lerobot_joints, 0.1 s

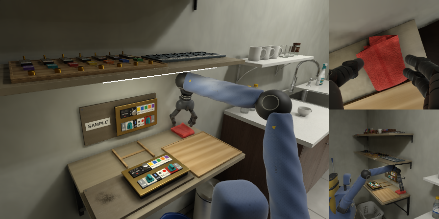R joints 148 8 -136 73 -70 55 -126, 858 -79 64, 18 1 -98, 3 -100 0, 82, tips 0 -53 177, 15 52 178, -15 52 178. Torso joints 185. Base. Camera -209 233 602, 91 -17 -38, -17 -98 2
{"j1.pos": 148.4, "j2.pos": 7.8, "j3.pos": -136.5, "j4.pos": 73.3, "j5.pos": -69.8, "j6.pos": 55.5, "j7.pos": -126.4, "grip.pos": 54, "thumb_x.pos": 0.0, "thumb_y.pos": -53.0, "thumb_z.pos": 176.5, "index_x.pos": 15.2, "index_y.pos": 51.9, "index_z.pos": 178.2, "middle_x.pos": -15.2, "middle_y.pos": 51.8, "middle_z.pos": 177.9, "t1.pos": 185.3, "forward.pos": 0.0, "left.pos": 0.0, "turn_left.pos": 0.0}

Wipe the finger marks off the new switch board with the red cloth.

{"j1.pos": 147.8, "j2.pos": 9.2, "j3.pos": -135.2, "j4.pos": 75.6, "j5.pos": -68.9, "j6.pos": 53.4, "j7.pos": -124.9, "grip.pos": 48, "thumb_x.pos": 0.0, "thumb_y.pos": -48.6, "thumb_z.pos": 176.5, "index_x.pos": 15.2, "index_y.pos": 47.5, "index_z.pos": 178.2, "middle_x.pos": -15.2, "middle_y.pos": 47.5, "middle_z.pos": 177.9, "t1.pos": 185.3, "forward.pos": -0.1, "left.pos": 0.2, "turn_left.pos": 0.0}
